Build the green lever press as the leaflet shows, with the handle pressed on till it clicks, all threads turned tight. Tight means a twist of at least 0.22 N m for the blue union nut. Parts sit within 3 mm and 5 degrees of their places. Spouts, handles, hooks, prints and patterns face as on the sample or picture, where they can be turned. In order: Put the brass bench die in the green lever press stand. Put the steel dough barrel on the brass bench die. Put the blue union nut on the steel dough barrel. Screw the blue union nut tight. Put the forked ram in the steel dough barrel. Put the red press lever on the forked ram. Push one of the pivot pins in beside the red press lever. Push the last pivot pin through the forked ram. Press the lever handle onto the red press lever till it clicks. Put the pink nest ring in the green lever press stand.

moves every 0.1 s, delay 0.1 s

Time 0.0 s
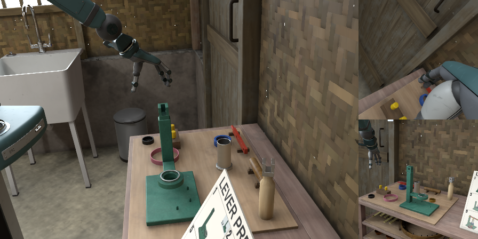C525 R465593516500600501590500543096t515488623i521606624m504606625e375491467

hold
R500498500
R500493500e500493500
R500485500e501485500
R500479500e500479500
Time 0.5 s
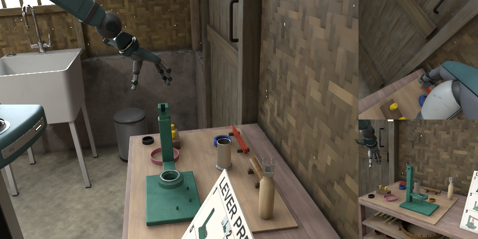C525 R465590516500600501590500543096t515488623i521606624m504606625e375487467

R500475500e498478499
R500475500e498479499
R500478499e499480500
R500480499e500480500
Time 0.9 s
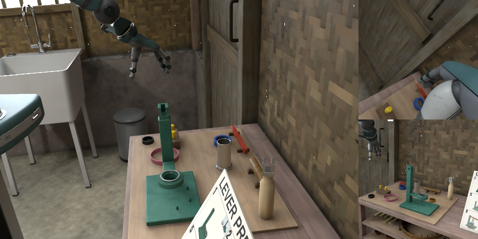C525 R465580516500600501590500543096t515488623i521606624m504606625e374480467

R500481500e501480500
R500480500e500480500
R500480500e500480500
R500480500e500480500
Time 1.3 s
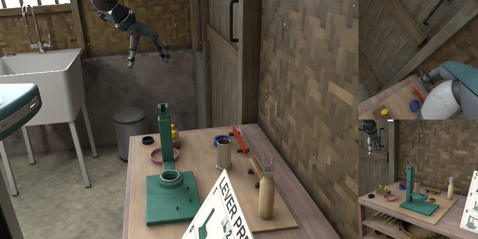C525 R465570515500600501590500543096t515488623i521606624m504606625e374469467

R500481500e501480500
R500481500e501480500
R500484500e502480501
R500490500e503485502
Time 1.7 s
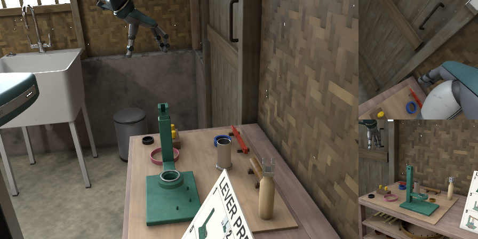C525 R465562516500600501590500543096t515488623i521606624m504606625e375461467

hold
hold
hold
hold
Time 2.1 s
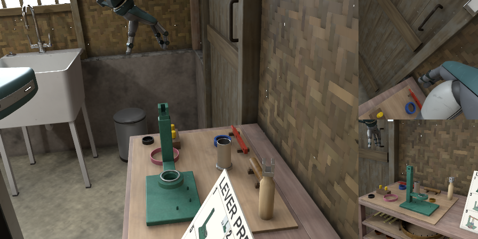C525 R465562516500600501590500543096t515488623i521606624m504606625e375459467

hold
B498500500
B491500500
B485500500
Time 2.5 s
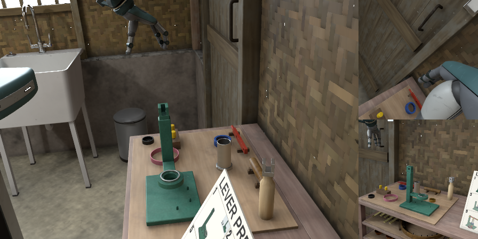C525 R464562516499600501590500543096t515488623i521606624m504606625e374459467

B486500500
hold
hold
R503501499
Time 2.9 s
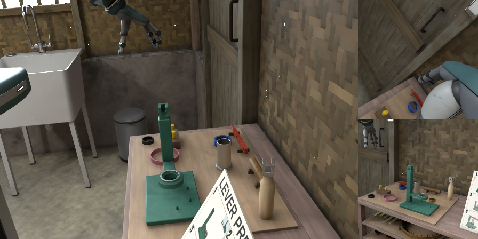C525 R460561516500600501590500543096t515488623i521606624m504606625e370459468

hold
hold
hold
hold
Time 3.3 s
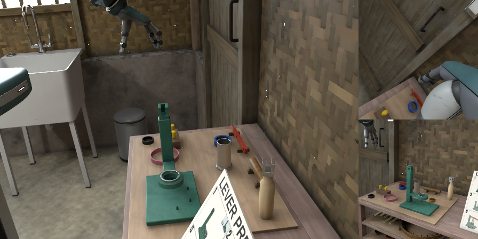C525 R460561516500600501590500543096t515488623i521606624m504606625e370459468

Rm500499500
Ri498500500m500488501
Ri496500500m500457488
Ri495500500m501442464
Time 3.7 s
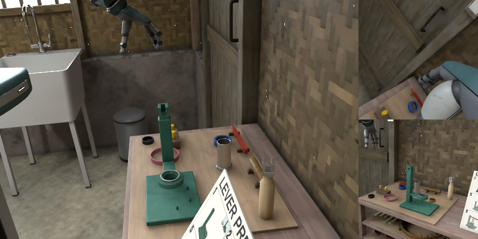C525 R460561516500600501590500543094t515488623i519606624m504589625e370459468

Rm502456455
Ri498500500m502480465
Rm501495485
Rm500498493
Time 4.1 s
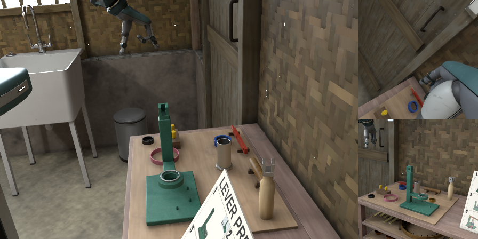C525 R460561516500600501590500543071t515488623i516605624m506544579e370459468

Rm500500495
R502501497500501500500t500510501i499490501
R506503491501504500500t500512501i499489501
R513506482502507500500t500514501i500486501
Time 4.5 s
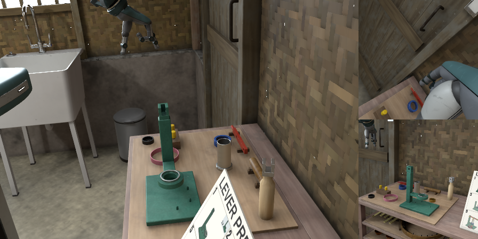C525 R461562515500600501591500541059t515496624i515597625m506544574e371459468

R520510472503511500500t500512500i500488500
R525514464503514500500t500504501i500495501
R528515459504516500500t500514500i501486500m500500498
R530516457504516500500t500504500i500496500m500499500
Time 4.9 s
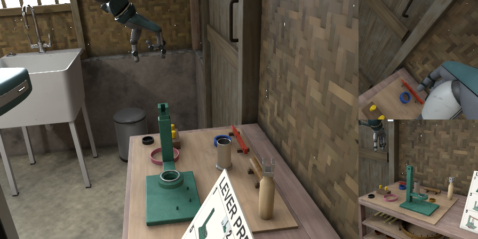C525 R470567504500600506597499525045t515505625i515587626m506544574e376460467

R530516456504516500500t501516499i501485499m500500498
R529517455504516499500t500498500i500504500m500500501
R529517455504516499500
R528517455505516499500t499493500
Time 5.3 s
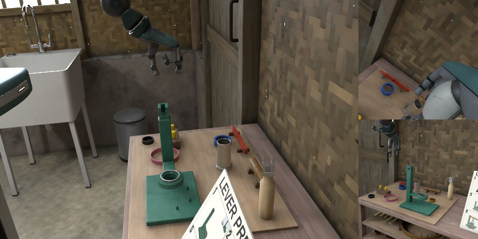C525 R484575484502599513600498499034t515513625i516581626m506544574e389466463

R528517455505515498500
R528518455504515498500
R527519455505515498500
R525521456505514498500
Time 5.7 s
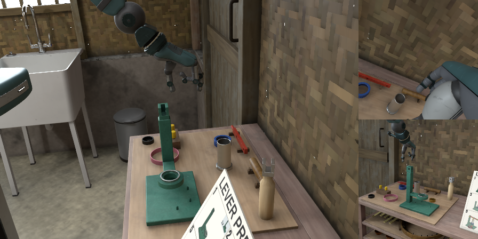C525 R497583466507598520597498476039t515509625i516584626m506544574e400472458

R524523456505514498500
R521526457505514498500
R517531458505513498500
R513535460504512497500
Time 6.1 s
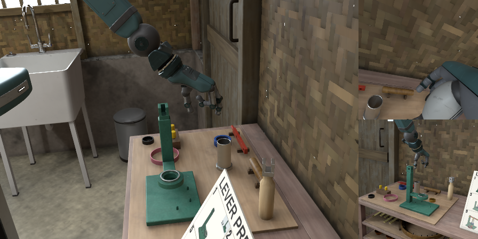C525 R507594449514596525590499456039t515509625i516584626m506544574e410482451

R508538462504512497500
R504539465504511498500
R502539468504510498500
R501534474503508498500
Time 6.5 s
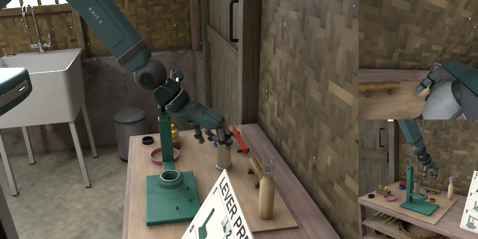C525 R510611435521594528581500442039t515509625i516584626m506544574e419494444

R501524480502506498500
R500514488501504498500
R500506494
hold
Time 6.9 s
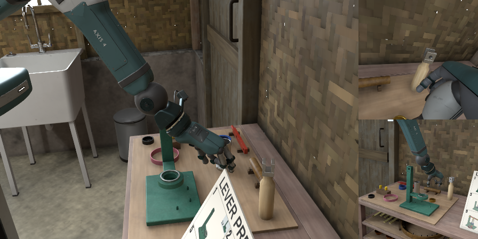C525 R510618429525592529577499437039t515509625i516584626m506544574e422500441

hold
hold
R499506500
R499514500501501500500
R499523500502502500500
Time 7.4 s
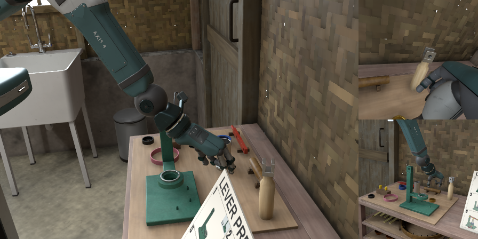C525 R510619429525592529577499437039t515509625i516584626m506544574e422501441

R498528500502502499500
R498525499
R498518499501501499500
R499509500
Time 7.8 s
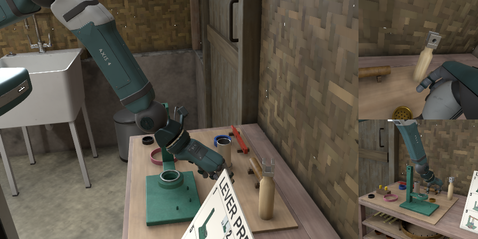C525 R510630429526592530576500435039t515509625i516584626m506544574e426510439

hold
R500499500500500500500
hold
hold
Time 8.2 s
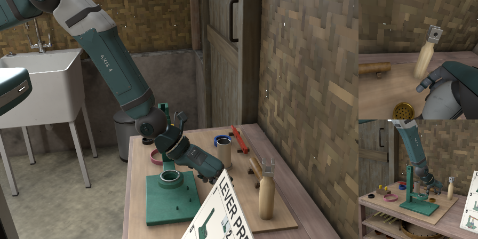C525 R510632429527591531575500434039t515509625i516584626m506544574e426510439

hold
R502506501
R503513502
R503517503500499500500
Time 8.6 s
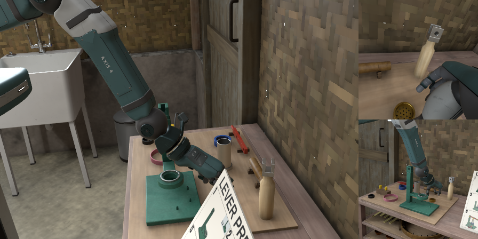C525 R510634429527591531575500434039t515509625i516584626m506544574e427513439

R503518503
R503516502
R502513502
R501508501
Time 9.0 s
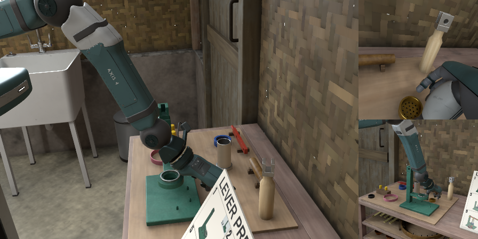C525 R511641431526591531576500435039t515509625i516584626m506544574e429519440

hold
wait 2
Rt500506500i499496500
hold
Ri500496500
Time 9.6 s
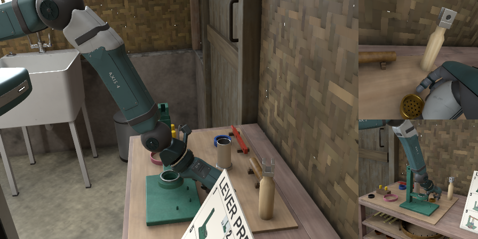C525 R512642431526591531576500435038t515510625i515583626m506544574e429520440

Rt500504500i500495500
Ri500494500
Rt500503500i500494500
Rt500504500i500493500
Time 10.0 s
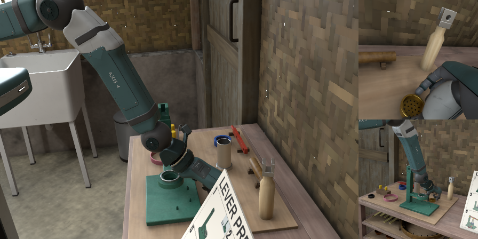C525 R512642431526591531576500435029t515516625i515577626m506544574e429520440

Rt500505500i500493500
Rt500501500i500496500
Rt501505499i501494499
Rt501510498i501489497m500500497
Rt501515497i502486496
Rm500500497
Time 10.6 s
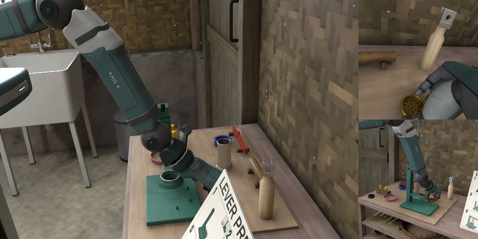C525 R512642431526591531576500435024t515518625i515571625m506544572e429520440

Rt501515497i502486497m500500497
Rm500500497
Ri501486497m500500497
hold
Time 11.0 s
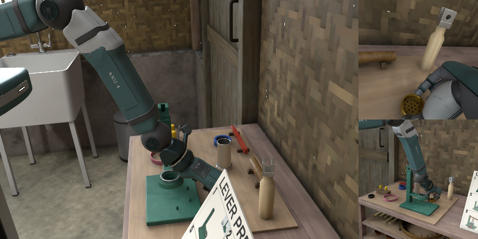C525 R512642431526591531576500435023t515519624i516571625m506544569e429520440

R500495500m500500497
R500488500
R498480497
R495473493500501500500m500500497
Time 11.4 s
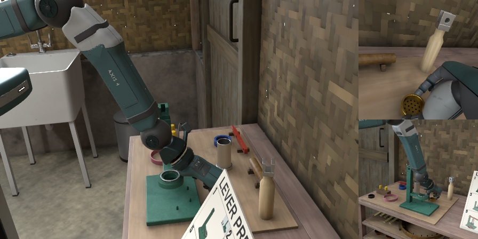C525 R511639430526591531576500435023t515519624i515571625m506544566e428516440

R491468488500502500500
R487466485500503500500
R484468488500503500500m500501499
R481471494
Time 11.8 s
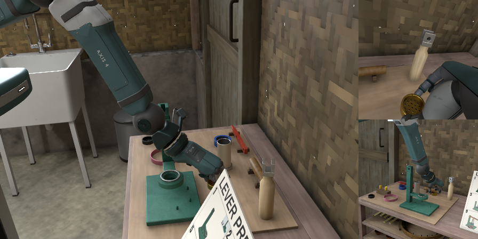C525 R507625425528591530573500432023t515519624i515571625m506544563e422503438

R476475502
R469478510
R464483513
R461489513
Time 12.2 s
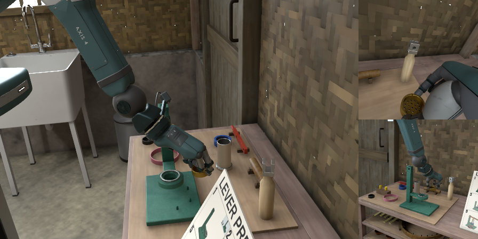C525 R497616426528591529573499432023t515519624i515571625m506545563e417493439

R465497510
R473504507
R483510505
R492514503
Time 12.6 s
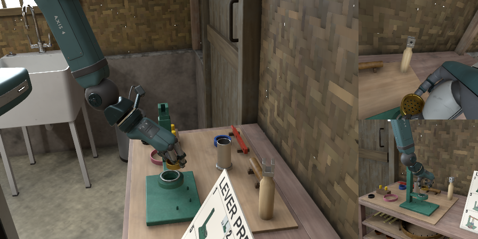C525 R482614430528591529573499431023t515519624i515571625m506545563e412486440

R497512501
hold
hold
hold
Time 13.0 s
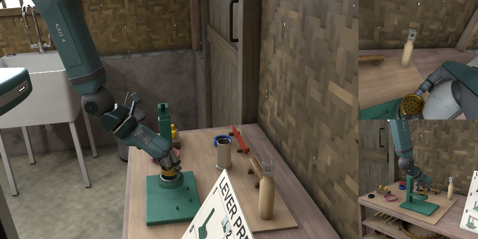C525 R480618430528591529573500432023t515519624i515571625m506545563e414488440

R501501500497498497500
R501503500493495494500
R500505500492494492500
R500504500492495492500
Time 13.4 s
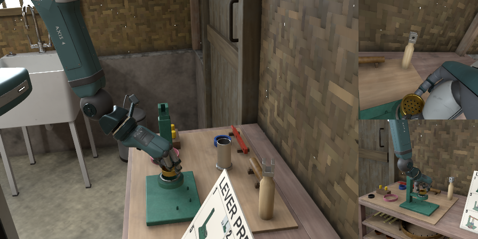C525 R481619430532591525576491435023t515519624i515571625m506545563e415491439

R500504500495497495500
R499503501
R497501503
R496501504500499500500
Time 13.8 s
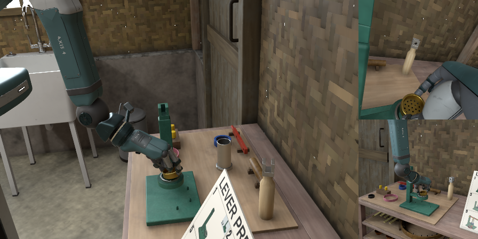C525 R480620430537591521577482439023t515520624i515571625m506545563e417493439

R497502503501500501500
R500502501503502503500
R501502499506504505500
R501502498507505507500
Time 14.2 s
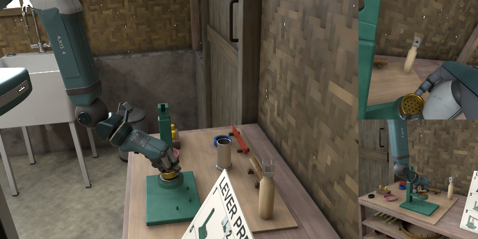C525 R480621431535591523577487437023t515520624i515572625m506545563e417492439

R502502498507505507500
R502502498505504505500
R501501498503502503500
R500500499501501501500
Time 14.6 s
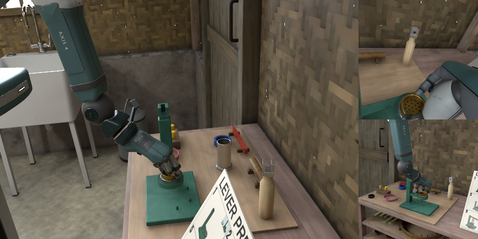C525 R480622431528591529573499432023t515520624i515571625m506545563e416491439

R500500499
hold
Rt500510499i502489498
Rt500503500i501496500
Rt500499500i500501500
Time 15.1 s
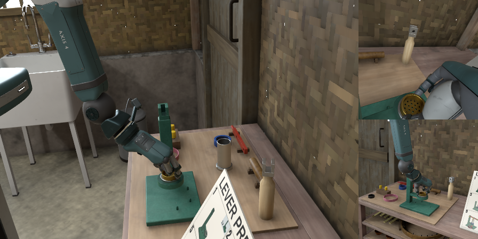C525 R480622430528591529573500432024t515519624i515571626m506545563e416491439

Rt500497500i499504500
Rt500496500i499505500
Rt501489500i500513500m500499505
Rt500493500i500510500m500499506
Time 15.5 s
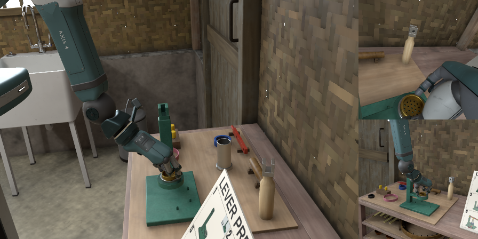C525 R480622430528591529573500432030t514515625i515576626m506545563e416491439

Rm500500506
Rm500500506
Rm500500506
hold
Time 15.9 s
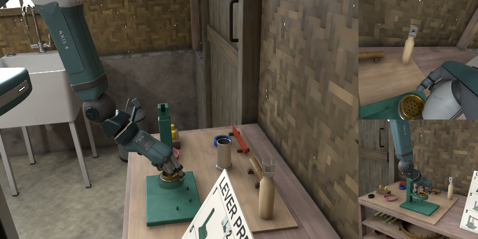C525 R480622430528591529573500432040t515509624i515585626m506544571e416491439

hold
R500492500t501500500
R500483500
R500480500
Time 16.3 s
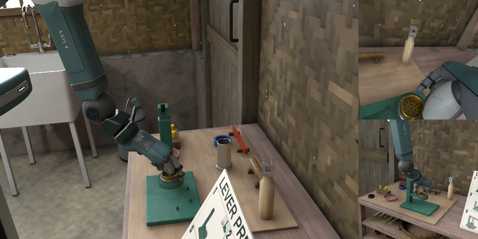C525 R480619430528591529573500432040t515509624i515585626m506544574e414489440

R500481500
R500489500
R500496500
hold
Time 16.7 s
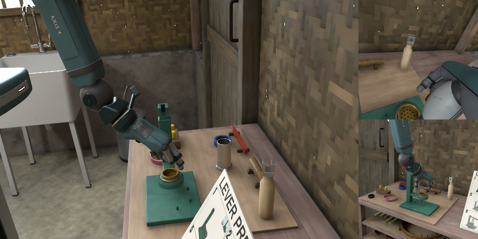C525 R480613430528591529573500432040t515509624i515585626m506544574e411485440

hold
hold
Rt500498500i501503500m500500504
Rt500491501i504510501m499502521
Rt500484500i505516500m499523542
